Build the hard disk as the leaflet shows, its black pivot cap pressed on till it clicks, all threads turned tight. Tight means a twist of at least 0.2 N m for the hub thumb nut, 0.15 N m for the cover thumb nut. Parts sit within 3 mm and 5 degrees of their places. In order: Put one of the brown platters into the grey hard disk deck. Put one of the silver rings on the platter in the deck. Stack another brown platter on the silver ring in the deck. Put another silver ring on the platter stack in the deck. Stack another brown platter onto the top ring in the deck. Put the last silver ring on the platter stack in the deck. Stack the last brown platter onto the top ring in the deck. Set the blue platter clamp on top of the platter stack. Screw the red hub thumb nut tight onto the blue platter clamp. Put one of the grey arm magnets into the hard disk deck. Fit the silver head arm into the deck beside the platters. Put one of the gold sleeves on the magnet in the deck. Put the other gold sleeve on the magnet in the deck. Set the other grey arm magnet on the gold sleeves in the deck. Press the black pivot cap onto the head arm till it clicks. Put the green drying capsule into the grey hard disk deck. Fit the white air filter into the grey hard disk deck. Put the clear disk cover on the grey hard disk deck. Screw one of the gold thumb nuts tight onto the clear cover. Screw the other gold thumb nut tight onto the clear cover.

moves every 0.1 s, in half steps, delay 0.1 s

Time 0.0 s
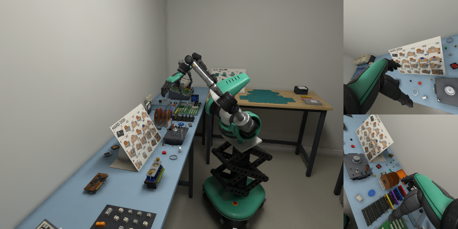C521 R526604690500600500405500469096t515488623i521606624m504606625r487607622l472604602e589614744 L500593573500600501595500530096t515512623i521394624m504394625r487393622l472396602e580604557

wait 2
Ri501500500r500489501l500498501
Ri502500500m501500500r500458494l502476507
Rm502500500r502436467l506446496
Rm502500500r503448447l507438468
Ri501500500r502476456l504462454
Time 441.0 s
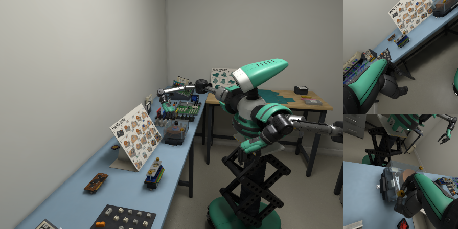C521 R496664636500600500562500422008t517530606i518561607m506543572r491540563l479539557e558609670 L578634446500600501597500474021t515478625i515428626m507457574r490460566l479461560e680605453

R501498504500614500500m500500497l500500498
R501498502499618502500i501492497m500500497r500500497l500500498
R501498502499618502500m500500497r499500497l500500498
R502498501499616502500e588550527
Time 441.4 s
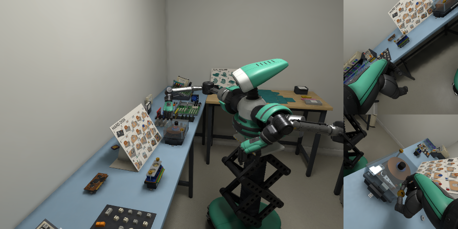C521 R496664636500600501489501401007t517531606i519562608m506543568r491540561l479539555e575617682 L578634446500600501597500475021t515478625i515428626m507457574r490460566l479461560e680605453

R502498501499612502500m500500497r500501498l500501498
R502498501499610502500
R502498499499606502500e536518506
R502498499499604502500m500501498r499501499l500501499
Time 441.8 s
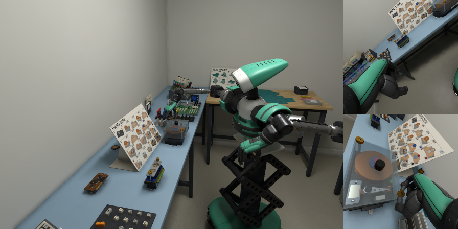C521 R496664637501600501419501441007t517531606i518562608m506543565r490541558l479540552e590625686 L578634446500600500597500475021t515478625i515428626m507457574r490460566l479461560e680605453

R502498499499606502500
R501498498502608501500
R501498496502612501500m500501500r500501499l500501499
R501498496502616501500
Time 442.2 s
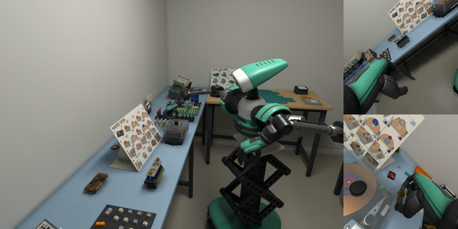C521 R497664637501600499401501515007t517531606i518562608m506544563r490541557l478541552e588623686 L578634446500600500597500474021t515478625i515428626m507457574r490460566l479461560e680605453

R501498496502618499500e397448460
R501498498502618499500e395442447 Le500498500
R501498498502620499500
R501498498502620499500
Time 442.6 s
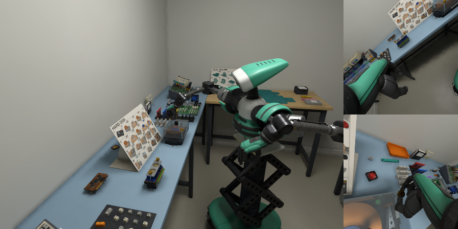C521 R497664637500600498447502585007t517531606i518562608m506545563r490542556l478542551e569613678 L578634446500600500597500475021t515478625i515428626m507457574r490460566l479461560e680605453

R499500498503618497500e425466435 Le498500499
R499500498501618496500e440452433
R499498498502588499500
R499496498502542499500e482484476
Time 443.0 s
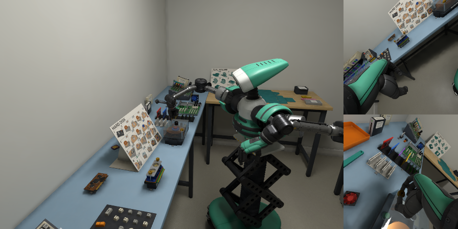C521 R497664636500600499531501595007t517531606i518562608m506545563r490542556l478542551e554605665 L578634446500600500597500474021t515478625i515428626m507457574r490460566l479461560e680605453

hold
R500498500
Rt501504498r500501499
Rt500502499i501496498r500501500
